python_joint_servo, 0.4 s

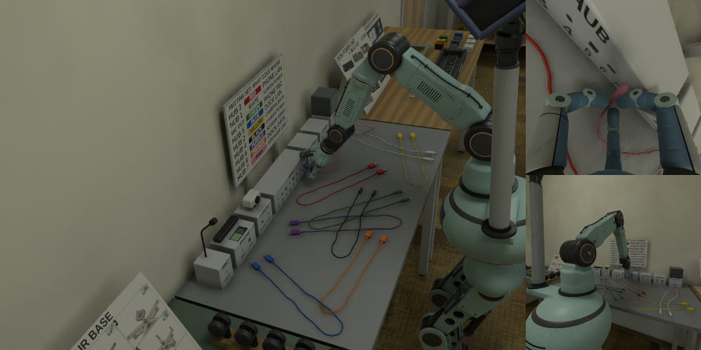R joints 9 45 107 2 -13 59, 599 -102 845, 57 -11 -82, 25 -92 30, 13, tips 0 -15 133, 12 6 132, -12 7 133. Torso joints 303. Base. Camera -65 1486 1977, 40 -73 -55, -90 -42 -9
arm.servo_j([0.154, 0.789, 1.870, 0.034, -0.231, 1.036])
arm.gripper.move(0.013)
arm.move_thumb(0.000, -0.015, 0.133)
arm.move_index(0.012, 0.006, 0.132)
arm.move_middle(-0.012, 0.007, 0.133)
torso.move(0.303)
base.move(0.000, 0.000, 0.000)

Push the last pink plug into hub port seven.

arm.servo_j([0.154, 0.783, 1.875, 0.033, -0.230, 1.037])
arm.gripper.move(0.025)
arm.move_thumb(0.000, -0.020, 0.133)
arm.move_index(0.018, 0.010, 0.133)
arm.move_middle(-0.018, 0.010, 0.133)
